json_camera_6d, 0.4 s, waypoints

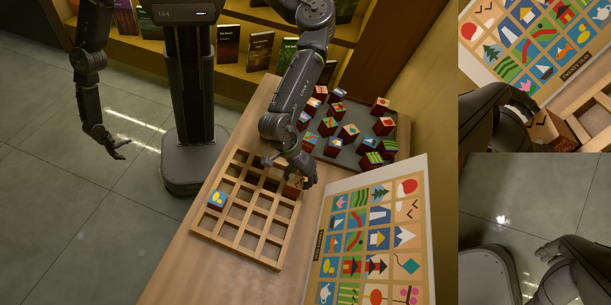R -492 -13 1290, 60 -1 80, -43 83 34, 81, tips 13 -10 103, 18 89 104, 3 90 105, -11 90 102, -24 88 86. L 191 82 761, -4 58 81, -92 -34 20, 39, tips 13 -12 105, 20 -64 105, 6 -64 105, -8 -36 47, -19 -35 43. Base. Camera 1608, 4 -58 -81
{"right": {"position": [-0.492, -0.013, 1.290], "rotation": [0.671, 0.552, -0.496, -0.433, 0.834, 0.342], "gripper": 0.081, "thumb": [0.013, -0.010, 0.103], "index": [0.018, 0.089, 0.104], "middle": [0.003, 0.090, 0.105], "ring": [-0.011, 0.090, 0.102], "little": [-0.024, 0.088, 0.086]}, "left": {"position": [0.191, 0.082, 0.761], "rotation": [-0.389, 0.739, -0.550, -0.920, -0.339, 0.196], "gripper": 0.039, "thumb": [0.013, -0.012, 0.105], "index": [0.020, -0.064, 0.105], "middle": [0.006, -0.064, 0.105], "ring": [-0.008, -0.036, 0.047], "little": [-0.019, -0.035, 0.043]}, "base": [0.000, 0.000, 0.000]}

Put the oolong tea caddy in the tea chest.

{"right": {"position": [-0.493, -0.013, 1.290], "rotation": [0.671, 0.552, -0.496, -0.433, 0.834, 0.342], "gripper": 0.081, "thumb": [0.013, -0.010, 0.103], "index": [0.018, 0.089, 0.104], "middle": [0.003, 0.090, 0.105], "ring": [-0.011, 0.090, 0.102], "little": [-0.024, 0.088, 0.086]}, "left": {"position": [0.190, 0.089, 0.769], "rotation": [-0.386, 0.740, -0.551, -0.922, -0.336, 0.194], "gripper": 0.024, "thumb": [0.014, -0.027, 0.103], "index": [0.020, -0.057, 0.104], "middle": [0.005, -0.057, 0.103], "ring": [-0.008, -0.036, 0.047], "little": [-0.018, -0.035, 0.043]}, "base": [0.000, 0.000, 0.000]}
